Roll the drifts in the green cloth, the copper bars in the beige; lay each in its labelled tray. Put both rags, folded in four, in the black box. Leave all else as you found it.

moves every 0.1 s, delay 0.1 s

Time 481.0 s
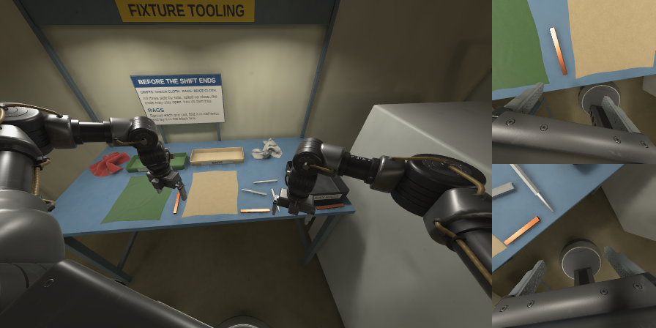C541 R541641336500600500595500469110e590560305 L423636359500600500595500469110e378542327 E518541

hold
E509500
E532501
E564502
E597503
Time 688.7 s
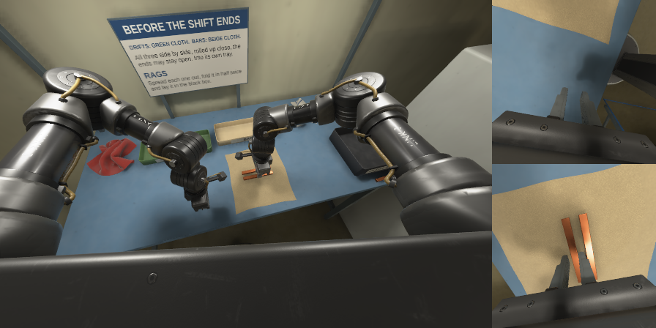C557 R514660342500600500476500597018e567560336 L461651305500600500524500403025e412555328 E497557

R500499500
hold
hold
hold
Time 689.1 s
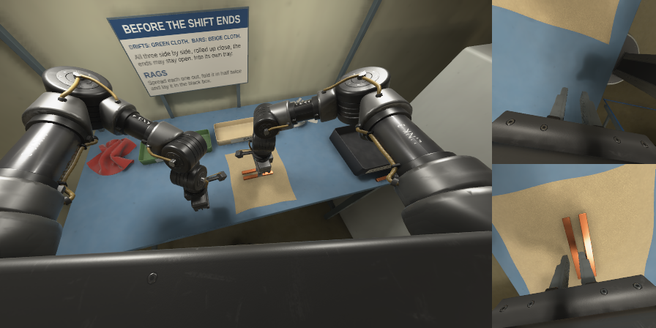C557 R514659342500600500476500597018e567559336 L461651305500600500524500403025e412555328 E497557

R514496497500500500504
R528491495500500500508
R534488495
R535488495500500500511
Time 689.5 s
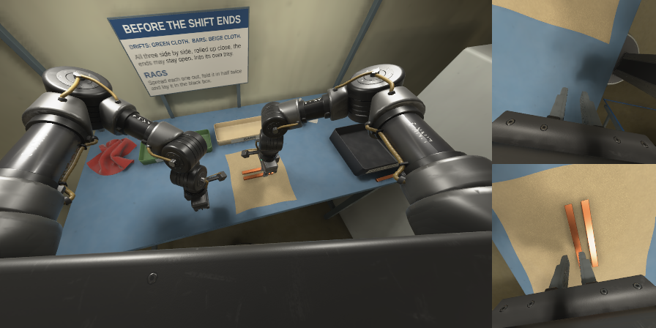C557 R523655340500600500476500597026e576557336 L461651305500600500524500403025e413555328 E497557

R534489495
R535490495
R540492494501500500500
R546495494502500500500
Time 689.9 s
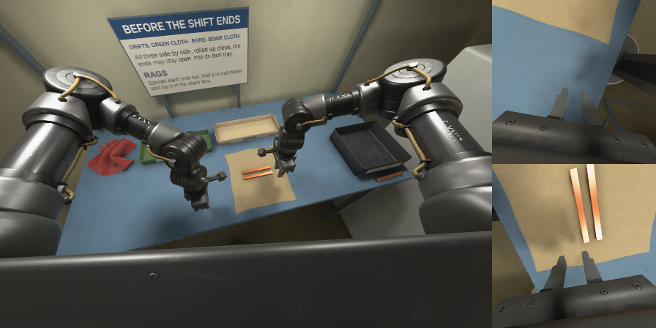C557 R539651338500600501476499597030e592553333 L461651305500600500524500403025e413555328 E497557

R550497494502500501500e547491482
R551497494502500501500e549492478
R550497494502500500500e549495475
R550497494502500500500e546497471
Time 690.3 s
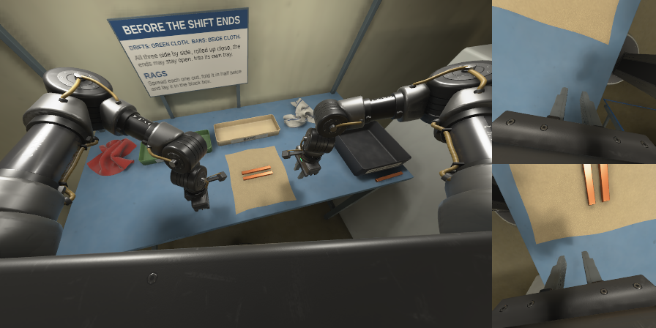C557 R560650335499600504476496597030e613551324 L461651305500600500524500403025e412555328 E497557

R549497494502500500500e544495469
R549497494502500500500e543496466
R549497494502500500500e541497463
R549497494502500501500e539495461
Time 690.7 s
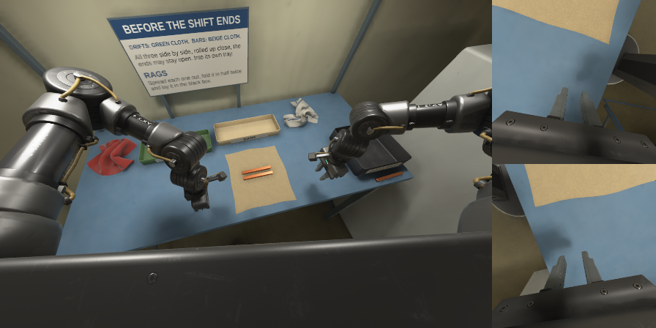C557 R581649333498600507476492597030e631549309 L461651305500600500524500403025e412555328 E497557

R550497494502500501500e537496456
R550497494503500500500
R549496494503500500500
R549497494502500500500
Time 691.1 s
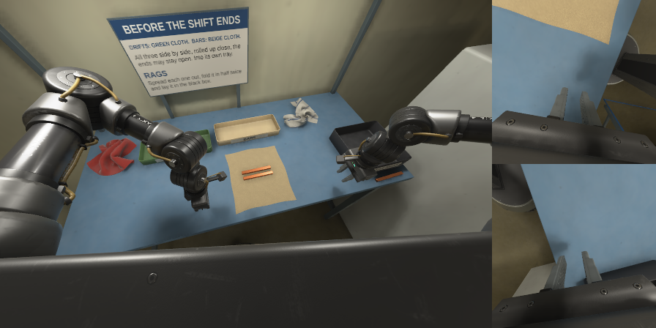C557 R602647330497599511476489596030e646548290 L461651305500600500524500403025e412555328 E497557

R550497495502500500500
R549497495502500500500
R545499500502501500500
R541501506
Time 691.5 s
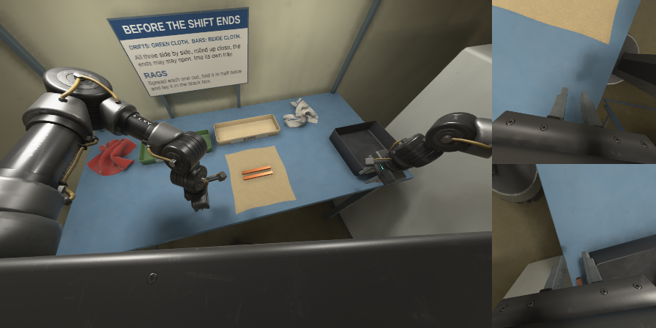C557 R623646329496599514476486596030e654549273 L461651305500600500524500403025e412555328 E497557

R540502509501500500500
R540502510
R540502509502500500500
R540501508
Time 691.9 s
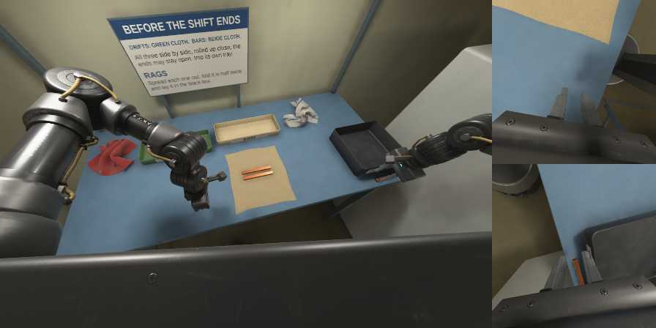C557 R640646333496599515476484596030e655550269 L461651305500600500524500403025e412555328 E497557

R541501507e501497500
R537502508501500500500
R527507508
R517512505
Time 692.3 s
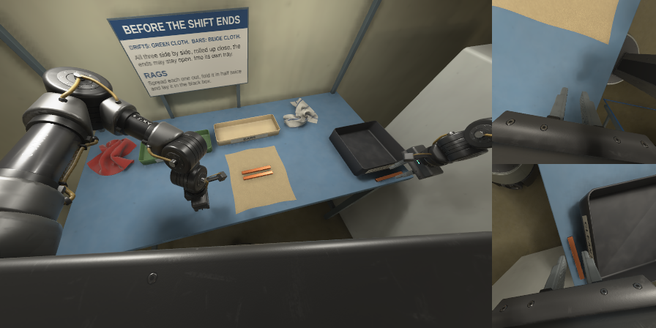C557 R655648336495598517476483596030e655550271 L461651305500600500524500403025e412555328 E497557

R513514504
R512513504
R511513504
R511513504
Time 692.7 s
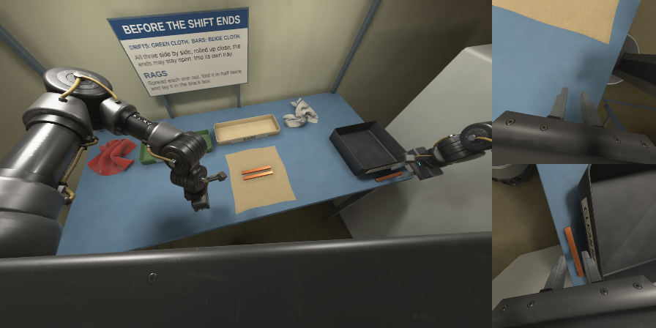C557 R660653338495599516476483596030e653552275 L461651305500600500524500403025e412555328 E497557

R507509503
hold
hold
hold
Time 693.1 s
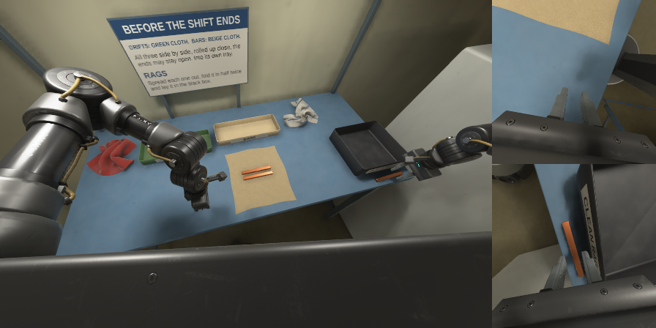C557 R662656339495599517476483596030e652553277 L461651305500600500524500403025e412555328 E497557

R500505500
R501510501501499500500
R502513502
R502512502500499499500
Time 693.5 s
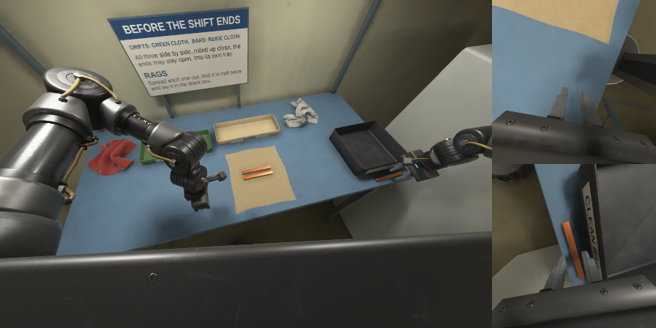C557 R663659339495598517475482595030e652554278 L461651305500600500524500403025e412555328 E497557

R501512502500498499500
R501512502
R501512501500499500500
R502511501500499500500
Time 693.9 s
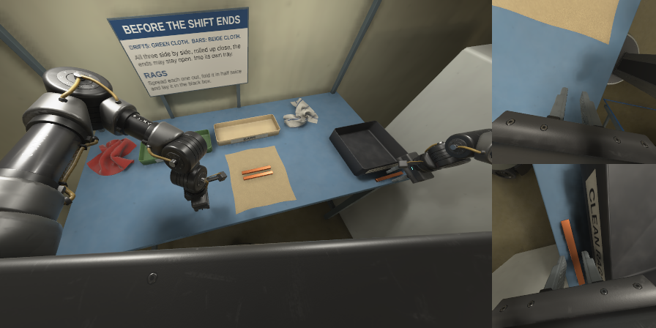C557 R663664340496598517473482595030e650557281 L461651305500600500524500403025e412555328 E497557

R501507501
hold
hold
R500501500500500500490
hold
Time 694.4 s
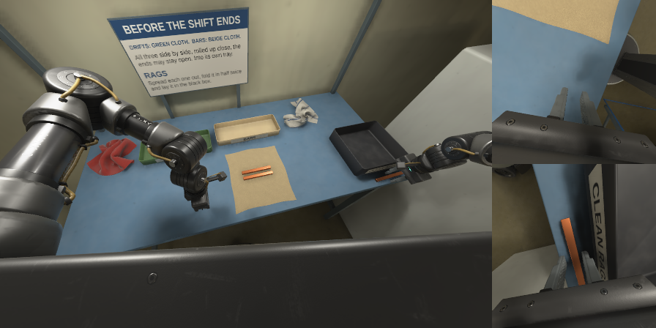C557 R664666340496598517472483595030e650558282 L461651305500600500524500403025e412555328 E497557

hold
R500501501
hold
R500501500500500500490
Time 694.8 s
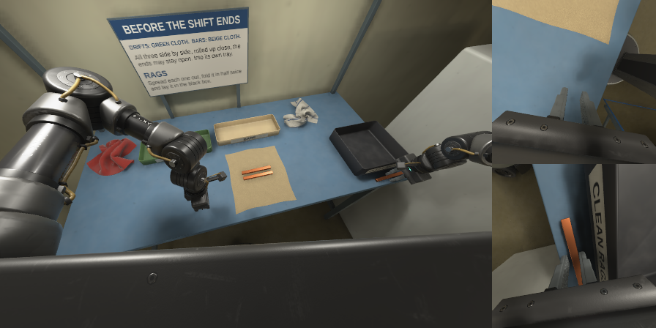C557 R664666340496598517472483595020e650558282 L461651305500600500524500403025e412555328 E497557

hold
hold
hold
R500501500500500500493
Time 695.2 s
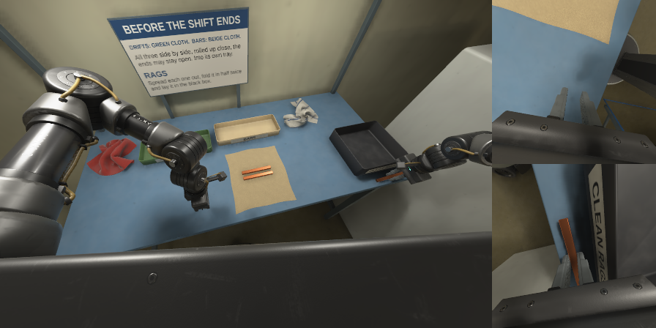C557 R664666340496598517472483595014e650558282 L461651305500600500524500403025e412555328 E497557

R500501500500500500493
R500501500500500500493
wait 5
R499497499
R499492498
R499489497
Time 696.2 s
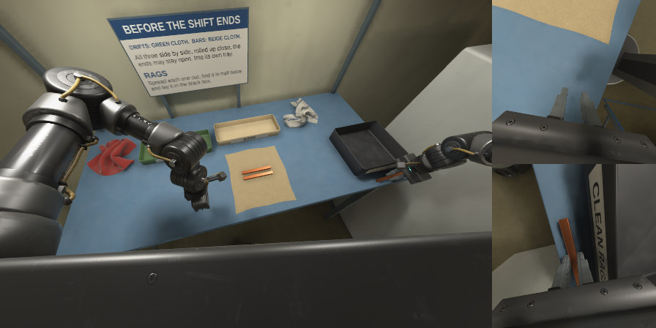C557 R663665340496599517472483595013e650557281 L461651305500600500524500403025e412555328 E497557

R499488496
R499488497
R497488497500501500500
R488488496
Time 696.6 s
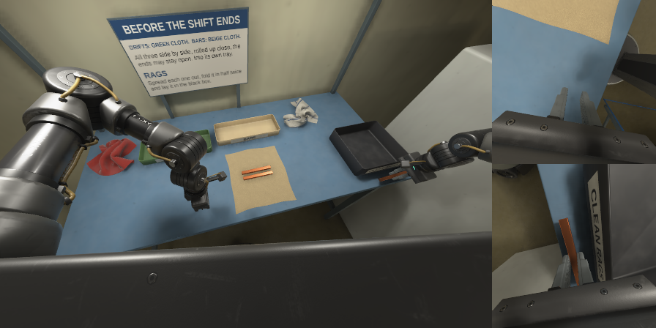C557 R663660338496598517473483595013e652554278 L461651305500600500524500403025e412555328 E497557

R479488493500501500500
R473488492
R471489491500501500500
R465493491
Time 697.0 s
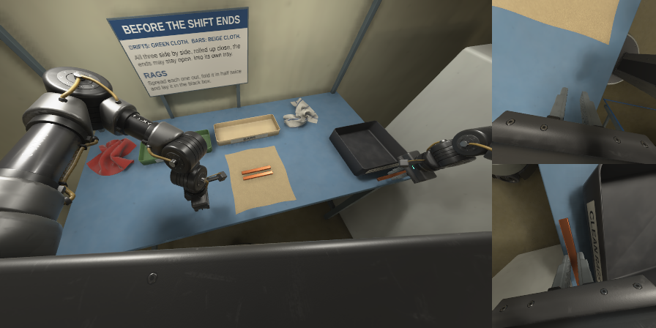C557 R654655336496598517474483595013e654552272 L461651305500600500524500403025e412555328 E497557

R459498490499501500500
R454500489
R453500489
R454500488499500501500
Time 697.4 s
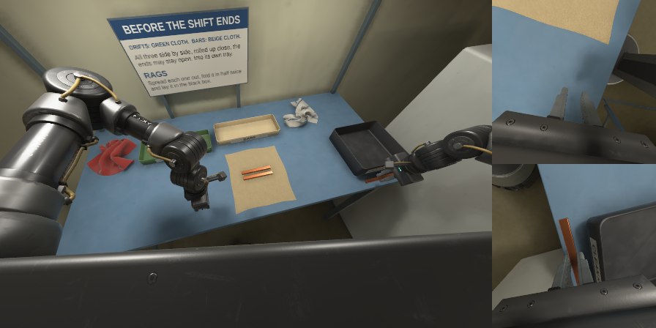C557 R637654331497599516475483595013e654552271 L461651305500600500524500403025e412555328 E497557

R454499488
R454500489499500500500
R454501489498501500500e492501522
R454500489e489499526
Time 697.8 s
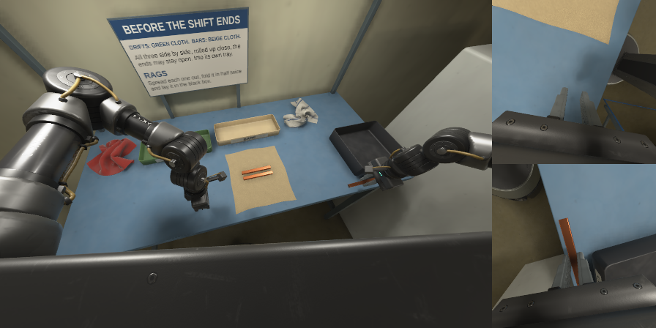C557 R617654327497599515476485596013e652553277 L461651305500600500524500403025e412555328 E497557

R454499490499500500500
R454500496498500500500
R453501504497500500500
R452502508497500500500
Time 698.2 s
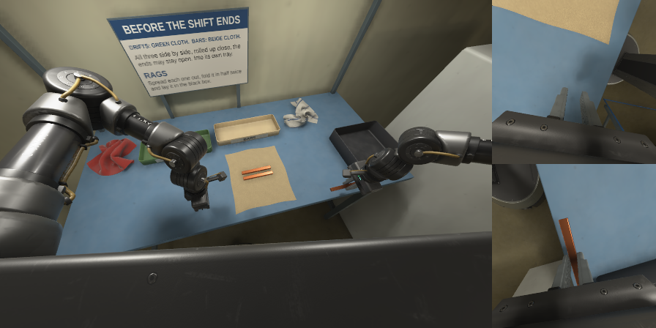C557 R598654324497599513476487596013e644554293 L461651305500600500524500403025e412555328 E497557

R456502508498500499500
R473501505
R490500501
R500499499500500501500
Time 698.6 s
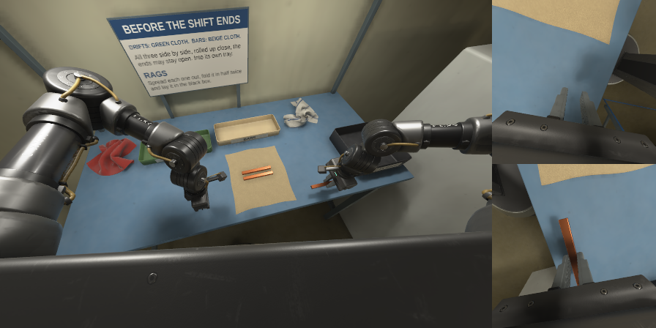C557 R583655326498599510476490597013e636556304 L461651304500600500524500403025e413555327 E497557

hold
R501500500
R497500501e496497504
R480501503499500499500
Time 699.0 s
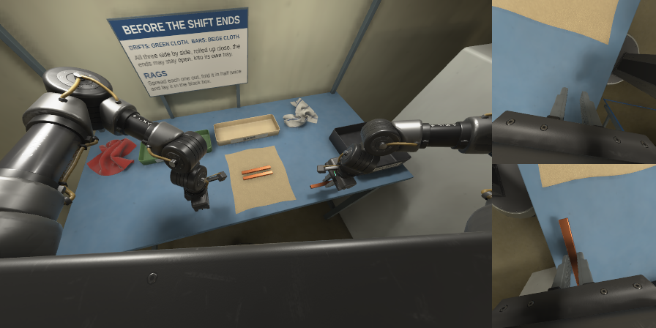C557 R583655327497599510476489597013e635555305 L461651305500600500524500403025e412555328 E497557

R462501506498500499500
R454501508497500499500
R452501509497500499500
R452501508497500500500
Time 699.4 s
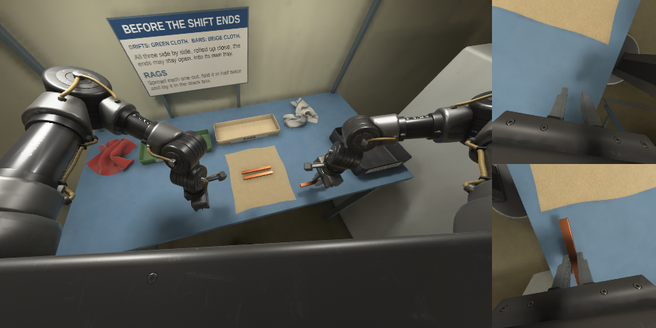C557 R568655329499600507476493597013e619556319 L461651305500600500524500403025e412554328 E497557

R453501508497500500500e453502528
R454501508498499500500e451500525
R453501508498499499500
R453502508498500499500
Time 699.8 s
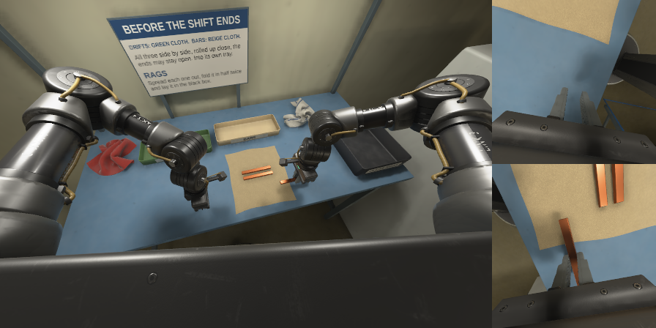C557 R548656333500600503476497597013e598558330 L461651305500600500524500403025e412555328 E497557

R454502508498500500500
R462502505
R472503502
R478504500
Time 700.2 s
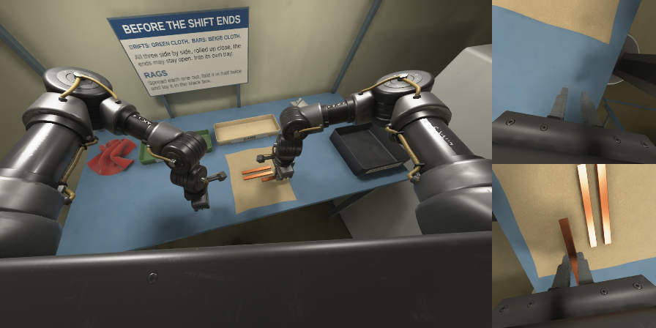C557 R531657335500600501476500597013e583560334 L461651305500600500524500403025e413555328 E497557

R477505500
R476504501
R477504501
R483504499e481503501
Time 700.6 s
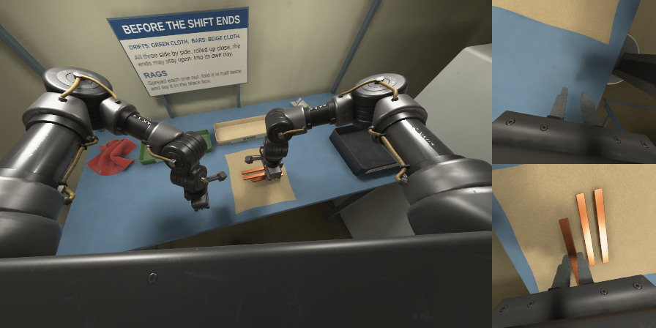C557 R521659336500600501476499597013e573563336 L461651305500600500524500403025e412555328 E497557

R489505498e486500501
R493505498e491503500
R494505498e493504500
R495505499
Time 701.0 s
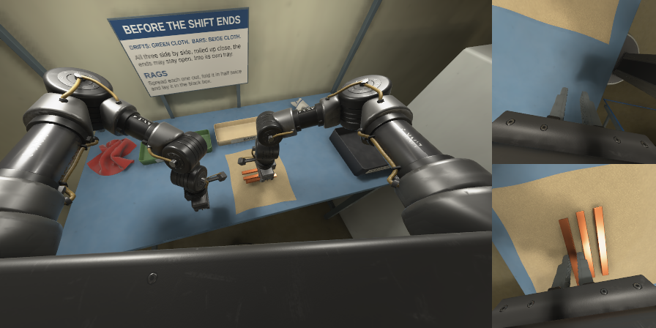C557 R516662335500600501476499597013e569564336 L461651305500600500524500403025e412555328 E497557

R498505500
R500505500
R501506499
R500507499
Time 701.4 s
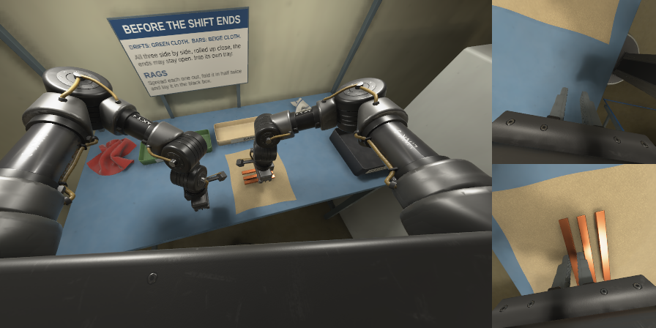C557 R515664335500600501476499597013e568566335 L461651305500600500524500403025e413555328 E497557

R500506500
R500504500
hold
hold
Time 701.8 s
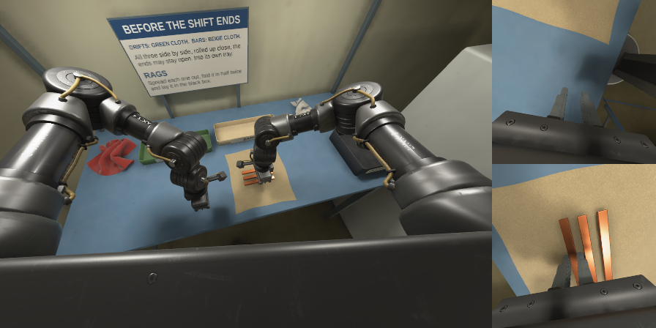C557 R515666335500600501476499597013e568567335 L461651305500600500524500403025e412555328 E497557

R500500500499501500504
R500500499
R500501499500500500510
R500501498500499500506
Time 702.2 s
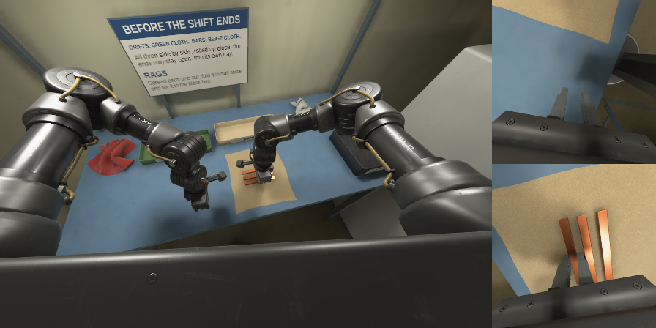C557 R515666335500600500476500597020e568567335 L461651305500600500524500403025e412555328 E497557

hold
hold
hold
hold
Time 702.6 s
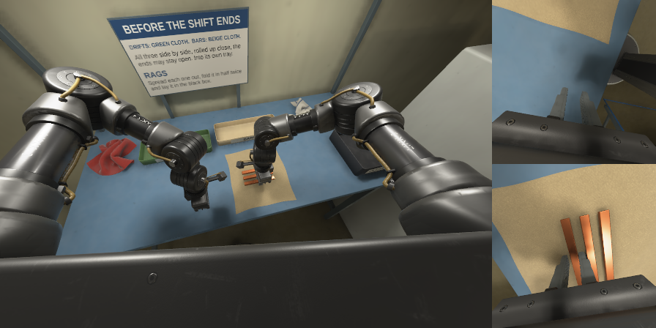C557 R515666335500600500476500597019e568567335 L461651305500600500524500403025e412555328 E497557

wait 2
R500498500
R501493501
R500490501
R500489500
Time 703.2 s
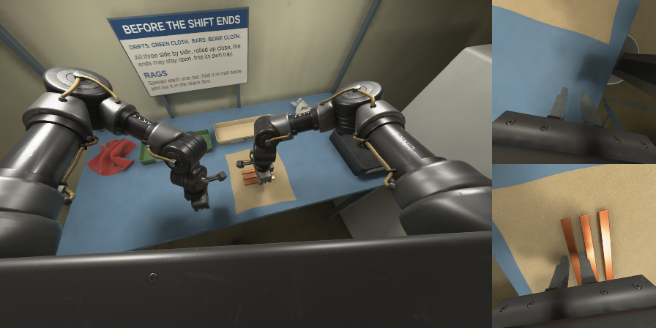C557 R515664335500600500476500597019e568565336 L461651305500600500524500403025e412555328 E497557

R499492501500500500519
R498495505
R498498508500500500538
R498499508
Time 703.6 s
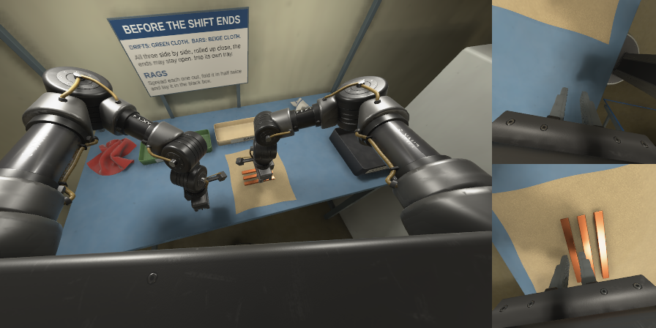C557 R515661336500600500476500597029e568563336 L461651305500600500524500403025e412555328 E497557

R498500508500500500540
R498500507
R498499507500500500530
R498499508
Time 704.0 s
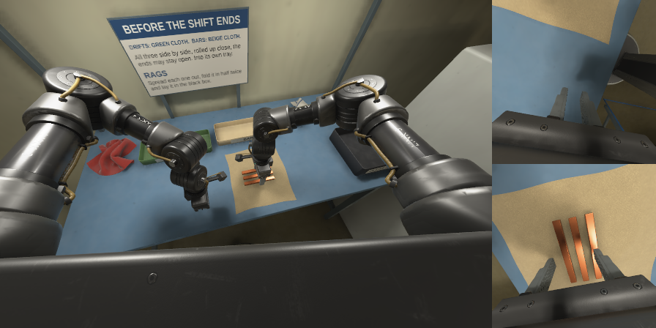C557 R514661340500600500476500597083e567563336 L461651305500600500524500403025e412555328 E497557

R498501506
R499504503
R500507500
R500509500
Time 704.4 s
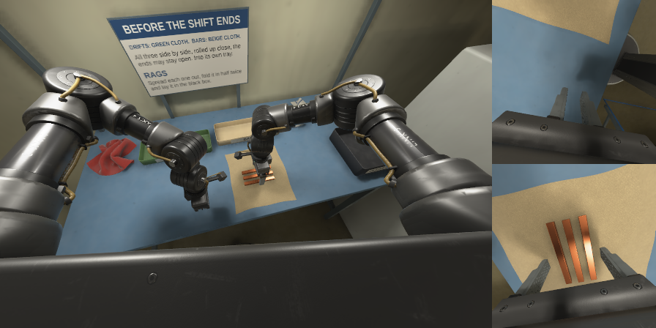C557 R513661342500600500476500597095e566564336 L461651305500600500524500403025e413555328 E497557

R500510500
R500510500
R500508500
hold
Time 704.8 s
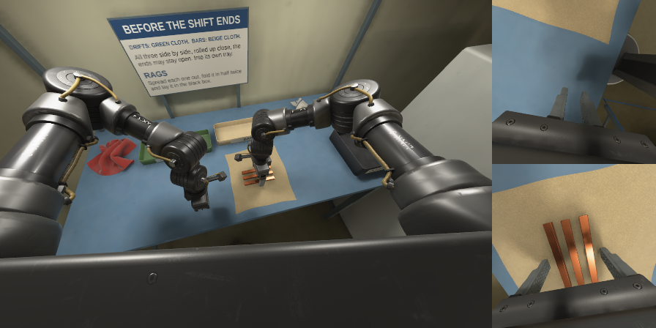C557 R513665342500600500476500597095e565567335 L461651305500600500524500403025e412555328 E497557

hold
R500500499500500500493
hold
R500500500
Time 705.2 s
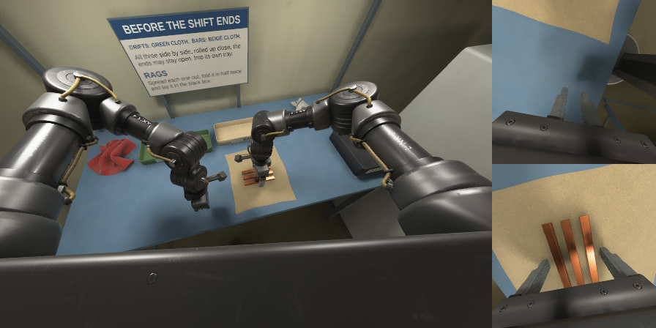C557 R513666342500600500476500597091e565567335 L461651305500600500524500403025e412555328 E497557

hold
R500500500500500500492
hold
R500500500500500500493
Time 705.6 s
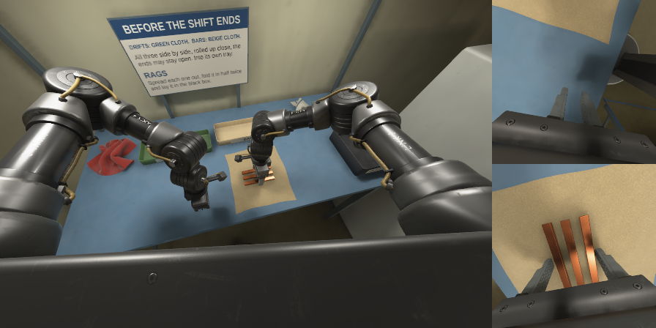C557 R513666342500600500476500597080e565567335 L461651305500600500524500403025e412555328 E497557

hold
R500501500500500500493
hold
R500500500500500500492
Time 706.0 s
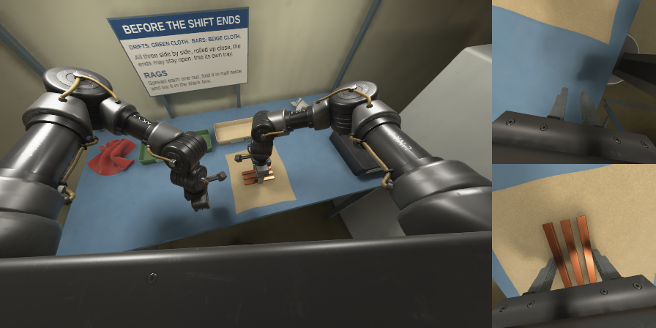C557 R513666342500600500476500597066e565567335 L461651305500600500524500403025e412555328 E497557

hold
R500500500500500500493
hold
R500501500500500500493
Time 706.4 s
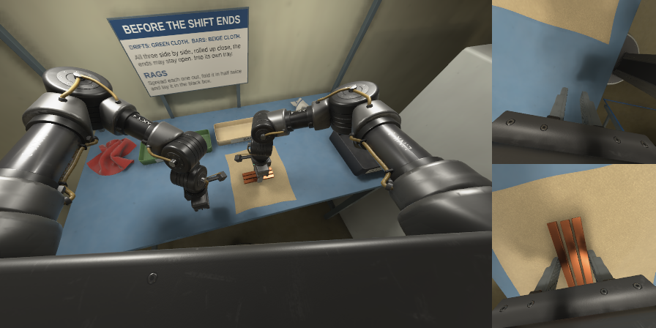C557 R513666342500600500476500597051e565567335 L461651305500600500524500403025e412555328 E497557

hold
hold
R500500500
hold
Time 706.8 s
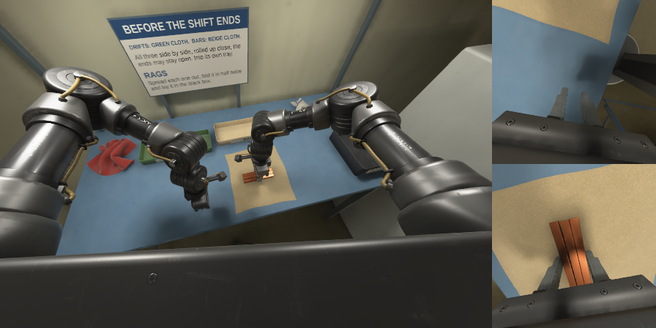C557 R513666342500600500476500597044e565567335 L461651305500600500524500403025e412555328 E497557

hold
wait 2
R501500501
hold
hold
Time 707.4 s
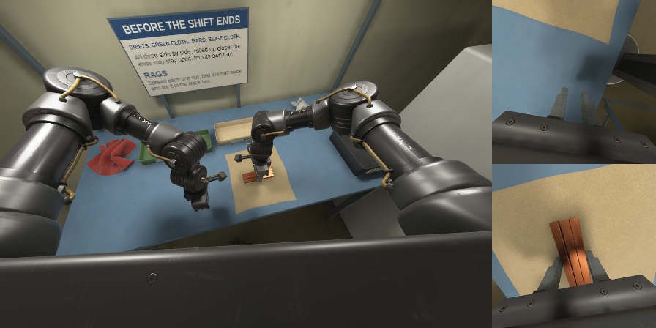C557 R513666342500600500476500597044e566567335 L461651305500600500524500403025e412555328 E497557

R500501500
hold
R500501500501500500510
hold
hold
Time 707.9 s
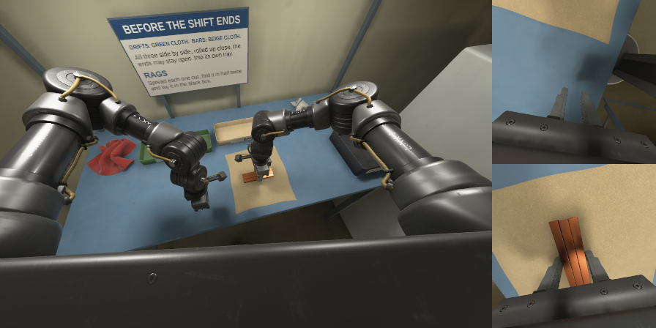C557 R513666342500600501476499597044e566567335 L461651305500600500524500403025e412555328 E497557

hold
hold
hold
hold
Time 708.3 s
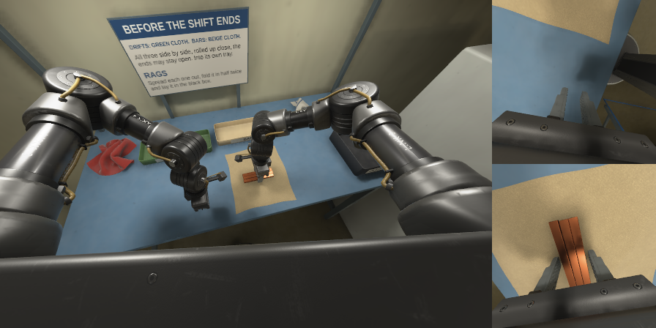C557 R513666342500600501476499597054e566567335 L461651305500600500524500403025e412555328 E497557

hold
R500499499 L501500500
R500494499 L507502499
R501489500 L514503498
R501486500 L518504498
